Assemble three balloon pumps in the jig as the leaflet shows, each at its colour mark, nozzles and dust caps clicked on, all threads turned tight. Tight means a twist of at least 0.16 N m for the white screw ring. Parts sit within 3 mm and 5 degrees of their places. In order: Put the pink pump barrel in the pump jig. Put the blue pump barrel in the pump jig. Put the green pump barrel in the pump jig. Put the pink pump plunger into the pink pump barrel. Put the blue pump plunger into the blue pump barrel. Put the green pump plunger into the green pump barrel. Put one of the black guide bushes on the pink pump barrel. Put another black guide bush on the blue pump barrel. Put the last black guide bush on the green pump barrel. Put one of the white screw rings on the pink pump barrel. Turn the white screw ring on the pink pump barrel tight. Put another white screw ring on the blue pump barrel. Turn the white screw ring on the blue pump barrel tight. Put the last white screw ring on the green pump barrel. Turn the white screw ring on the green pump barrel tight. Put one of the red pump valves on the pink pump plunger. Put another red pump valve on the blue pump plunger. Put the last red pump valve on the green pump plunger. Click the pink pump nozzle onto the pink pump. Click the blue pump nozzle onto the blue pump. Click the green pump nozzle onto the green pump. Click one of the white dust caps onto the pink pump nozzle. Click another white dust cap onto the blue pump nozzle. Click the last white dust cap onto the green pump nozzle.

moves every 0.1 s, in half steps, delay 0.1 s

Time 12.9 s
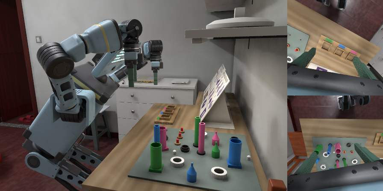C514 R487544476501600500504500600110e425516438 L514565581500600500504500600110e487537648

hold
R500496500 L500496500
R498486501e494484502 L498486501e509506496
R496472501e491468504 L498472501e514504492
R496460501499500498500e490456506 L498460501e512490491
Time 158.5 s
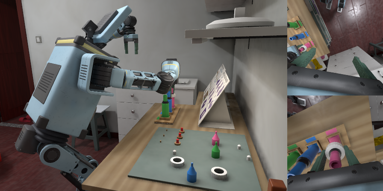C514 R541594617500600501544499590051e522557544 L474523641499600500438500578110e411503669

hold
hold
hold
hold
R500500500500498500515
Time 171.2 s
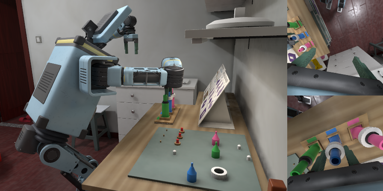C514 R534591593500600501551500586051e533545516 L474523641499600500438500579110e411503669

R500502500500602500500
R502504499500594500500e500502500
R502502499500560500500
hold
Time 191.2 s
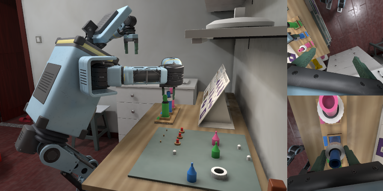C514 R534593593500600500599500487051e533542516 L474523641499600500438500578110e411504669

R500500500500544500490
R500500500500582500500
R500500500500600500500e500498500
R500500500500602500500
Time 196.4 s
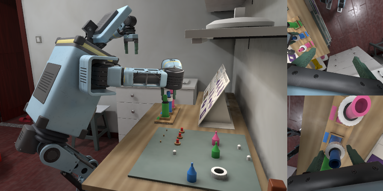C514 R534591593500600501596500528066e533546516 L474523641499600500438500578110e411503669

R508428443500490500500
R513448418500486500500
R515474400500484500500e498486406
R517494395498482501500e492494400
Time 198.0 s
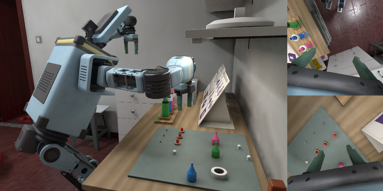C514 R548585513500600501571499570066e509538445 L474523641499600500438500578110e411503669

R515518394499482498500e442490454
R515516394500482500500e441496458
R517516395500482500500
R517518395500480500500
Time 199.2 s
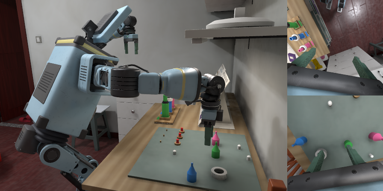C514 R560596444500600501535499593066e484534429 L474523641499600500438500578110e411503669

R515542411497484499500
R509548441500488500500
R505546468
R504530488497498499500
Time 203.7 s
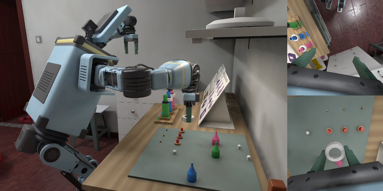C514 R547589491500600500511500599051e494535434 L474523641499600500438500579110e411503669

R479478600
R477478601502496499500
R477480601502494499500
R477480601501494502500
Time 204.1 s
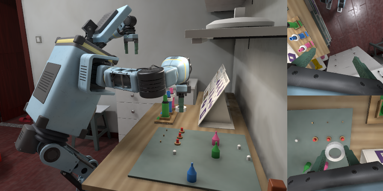C514 R541584513501600500508500600051e507538444 L474523641499600500438500578110e411503669

R477480603501494502500
R477482603500494500500e562504583
R477482601500494500500
R477480601500494500500
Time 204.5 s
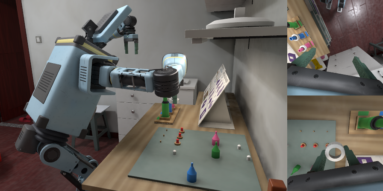C514 R536580535500600500503500600051e521540461 L474523641499600500438500578110e411503669

R477482601
R479484600500496500500
R479490596502494499500
R482500576e517496573
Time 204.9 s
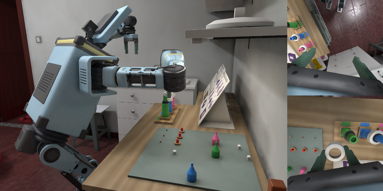C514 R530576557500600500500500600051e531540482 L474523641499600500438500578110e411503669

R487508550500498500500e509494546
R494508524500498500500e504500526
hold
hold
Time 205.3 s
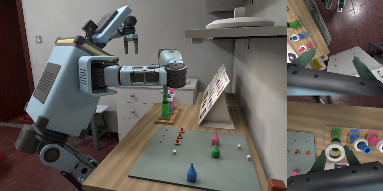C514 R527577569500600500498500600051e533540494 L474523641499600500438500579110e411503669

R500498500
hold
hold
R501526502
R501550502
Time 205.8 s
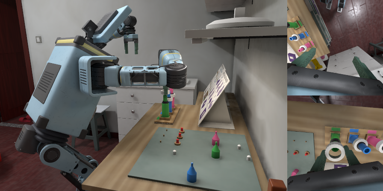C514 R527577569500600500497500600051e533540494 L474523641499600500438500578110e411503669

R500560500
R500550500
R499530498
R500510500
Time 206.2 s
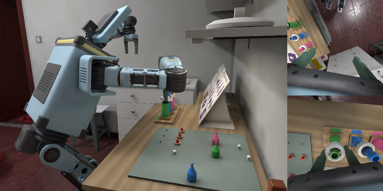C514 R527588569500600500497500600051e533545493 L474523641499600500438500578110e411503669

hold
hold
R500500500
R500504500
R499508498
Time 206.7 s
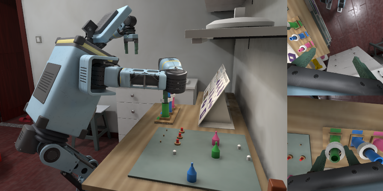C514 R527589569500600500497500600051e533546493 L474523641499600500438500578110e411503669

R499508498
R500506500
R500504500
R500504500
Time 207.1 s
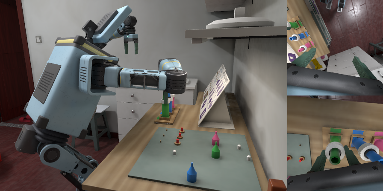C514 R527591569500600500497500600051e533546493 L474523641499600500438500578110e411503669

R500506500
R500506500
hold
R500500500
hold
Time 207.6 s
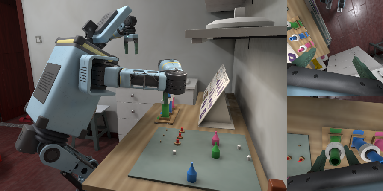C514 R527591569500600500497500600051e533547493 L474523641499600500438500578110e411503669

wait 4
R500500500500534500500
R500500500500570500500
R500502500500582500500
R500502500500584500500
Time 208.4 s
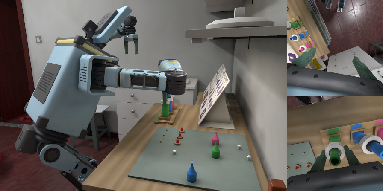C514 R527592569500600500530500595051e533547493 L474523641499600500438500578110e411503669

R500502500500584500500e500498500
R498502501500584500500
R498502501502584499500
R498502501502578499500
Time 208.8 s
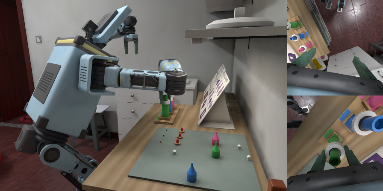C514 R527592569500600500581500559051e533547493 L474523641499600500438500579110e411503669

R500502500500548500500
hold
hold
hold
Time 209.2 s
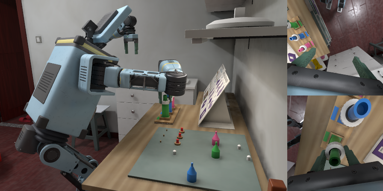C514 R527592569500600500594500534051e533548493 L474523641499600500438500578110e411503669

R500500500500500500510
R501500502500494500500
R501500502502458499500
R500500500502418499500e500492500
R500498500500398500500
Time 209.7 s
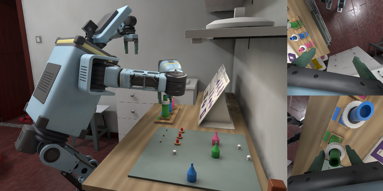C514 R527592569500600501589499546061e533548493 L474523641499600500438500578110e411503669

R500498500500396500500
R500500500500396500500
R500502500500396500500e500494500
R500500500500396500500
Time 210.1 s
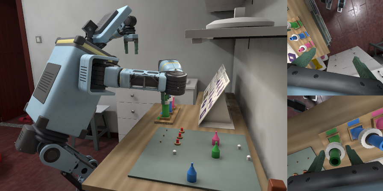C514 R527591569500600501532499595061e533548492 L474523641499600500438500578110e411503669

R500498500500396500500
R500500500500396500500
R500500500500396500500
R500500500500396500500e501496502
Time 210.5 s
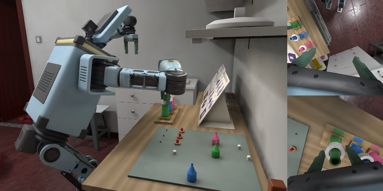C514 R527592569500600501456499590061e533547492 L474523641499600500438500579110e411503669

R500500500500396500500
R500500500499396498500
R500500500499396498500e501494502
R500500500500396500500
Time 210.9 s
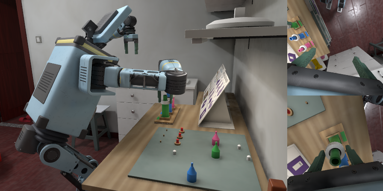C514 R527592569500600501406500533061e533547492 L474523641499600500438500578110e411503669

R500500500500396500500
R500502500500396500500
R500500500500396500500e500494500
R500500500500396500500
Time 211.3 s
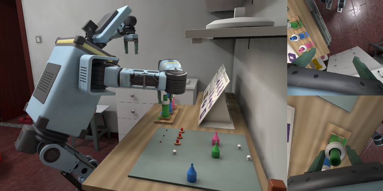C514 R527592569500600501410500457061e533547492 L474523641499600500438500578110e411503669

R500500500500396500500
R500500500500396500500
R500500500500396500500
R500500500500396500500e501494502
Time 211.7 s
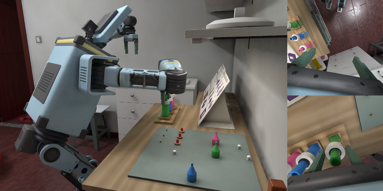C514 R527592569500600501466501406061e533546492 L474523641499600500438500579110e411503669

R500500500500396500500
R502500499502396499500
R500500500502396499500
R500500500499396498500e501494502
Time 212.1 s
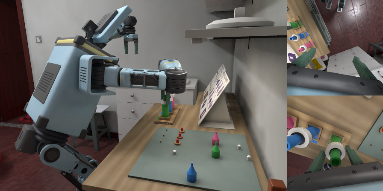C514 R527592569500600501543501410061e533546492 L474523641499600500438500578110e411503669

R500500500499396498500
R500498500500396500500
R500500500500402500500
R500500500500440500500
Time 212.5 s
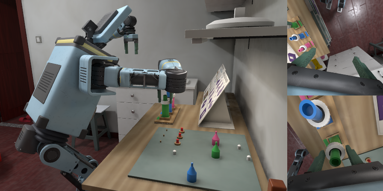C514 R527591569500600501594500466061e533545492 L474523641499600500438500578110e411503669

R500500500500478500500
R500500500
R500500500500502500460
R500500500500502500460
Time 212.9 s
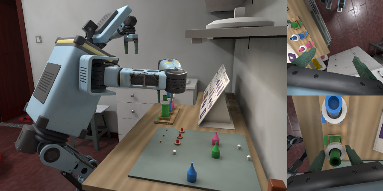C514 R527592569501600501600500493061e533545492 L474523641499600500438500578110e411503669

R500500500500500500460
R500500500500500500490
R500500500500508500490
R500500500500544500490e501492502
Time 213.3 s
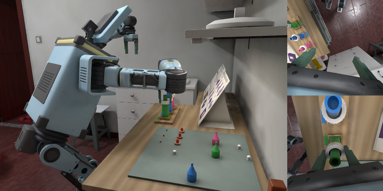C514 R527592569501600501600500492051e533545492 L474523641499600500438500578110e411503669

R500500500500582500500
R500500500501600502500
R500500500501604502500
R498500501500604500500
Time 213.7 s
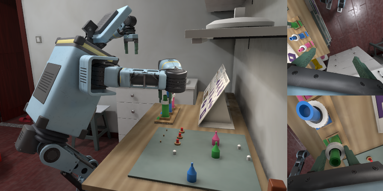C514 R527592569500600501583500445051e533545492 L474523641499600500438500578110e411503669

R498500501500604500500e500498500
R498500501500604500500
R500500500501604502500
R500502500501604502500
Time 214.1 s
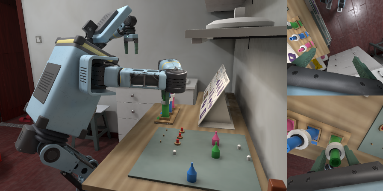C514 R527592569501600500520500402051e533545492 L474523641499600500438500579110e411503669

R500500500500604500500e500498500
R498500501500604500500
R498500501500604500500
R500502500500604500500
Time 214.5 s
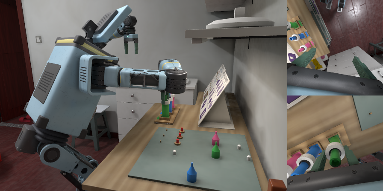C514 R527592569500600500445500416051e533546492 L474523641499600500438500579110e411503669

R501502502503604501500e500496500
R501500502502604499500
R500502500500604500500
R500502500500606500500
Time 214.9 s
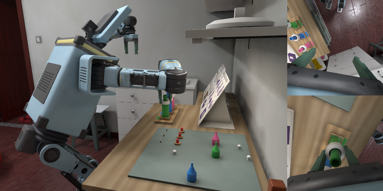C514 R527592569500600500402500479051e533546492 L474523641499600500438500578110e411503669

R500502500500606500500
R500502500500604500500e500498500
R500502500500604500500
R500502500500604500500
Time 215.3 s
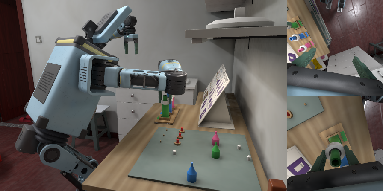C514 R527592569500600500416500554051e533547492 L474523641499600500438500578110e411503669

R500502500500604500500
R500502500500604500500e500500500
R500502500500604500500
R500502500500604500500
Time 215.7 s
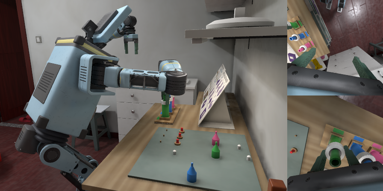C514 R527592569500600500479500598051e533547492 L474523641499600500438500579110e411503669

R500502500500604500500
R500502500500604500500e500498496
R500502500500604500500
R500502500501604502500
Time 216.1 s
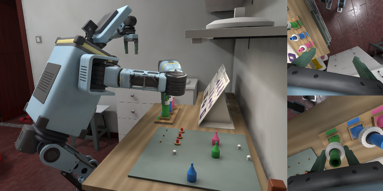C514 R527592569500600500553499585051e533548493 L474523641499600500438500578110e411503669

R500500500501598502500
R500500500500562500500
R498500501500522500500
hold
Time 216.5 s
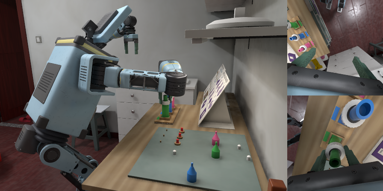C514 R527592569500600501594500535051e532549492 L474523641499600500438500578110e411503669

hold
R500500500500500500510
hold
hold
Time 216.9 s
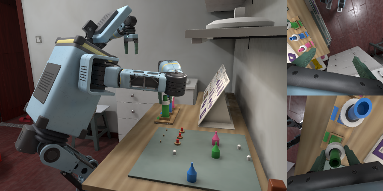C514 R527592569501600500594499533060e532549493 L474523641499600500438500578110e411503669

hold
R500500500501492502500
R500500500500456500500
R500500500500418500500e501492502
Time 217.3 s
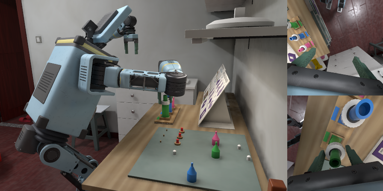C514 R527592569500600501592500539061e532549492 L474523641499600500438500579110e411503669

R500500500500400500500
R500498500500396500500
R500500500500396500500
R500500500500396500500e501492502
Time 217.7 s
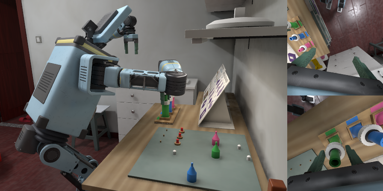C514 R527592569500600501541499591061e533548492 L474523641499600500438500579110e411503669

R500500500500396500500
R500500500500396500500
R500500500500396500500
R500500500500396500500
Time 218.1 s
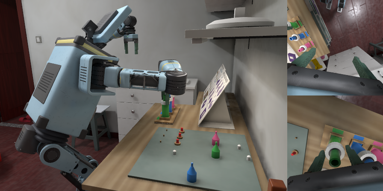C514 R527592569500600501465499594061e533547492 L474523641499600500438500578110e411503669

R500500500500396500500e500494500
R500500500500396500500
R500500500500396500500
R500502500500396500500
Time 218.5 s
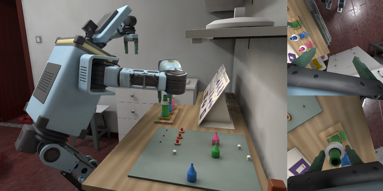C514 R527592569500600501409500542061e533547492 L474523641499600500438500579110e411503669

R500500500500396500500e501494502
R500498500499396498500
R500498500499396498500
R500500500500396500500
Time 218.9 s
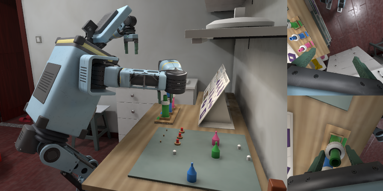C514 R527592569500600501406501466061e533546492 L474523641499600500438500578110e411503669

R500502500500396500500e500496500
R500502500500396500500
R500500500500396500500
R500500500500396500500
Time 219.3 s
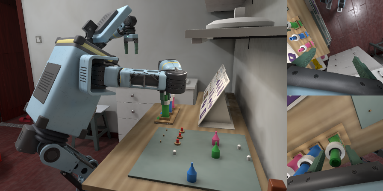C514 R527592569500600501457501409061e533546492 L474523641499600500438500579110e411503669

R500500500500396500500e501494502
R500500500500396500500
R500498500500396500500
R500500500500396500500
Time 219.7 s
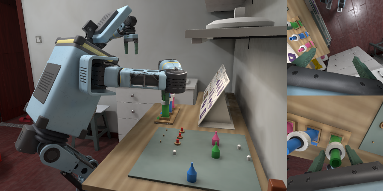C514 R527592569500600501534501406061e533545492 L474523641499600500438500578110e411503669

R500500500502396499500e499496498
R500500500502396499500
R500500500500396500500
R500500500500402500500
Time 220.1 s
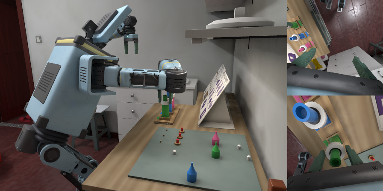C514 R527592569500600501590500457061e533545492 L474523641499600500438500579110e411503669

R501500502500440500500
R500500500
R500500500500498500500
R500500500500500500460
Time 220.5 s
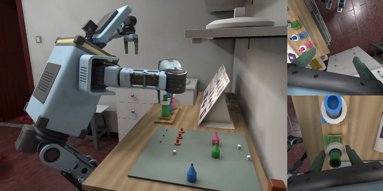C514 R527592569500600501600500492061e533546492 L474523641499600500438500578110e411503669

R500500500500500500460
R500500500500500500460
R500500500500500500490
R500500500500508500490
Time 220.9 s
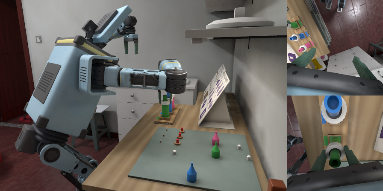C514 R527592569500600501600500492051e533546492 L474523641499600500438500578110e411503669

R500500500500544500490e500496496
R500500500500582500500
R500500500500600500500
R500500500500604500500e500500500
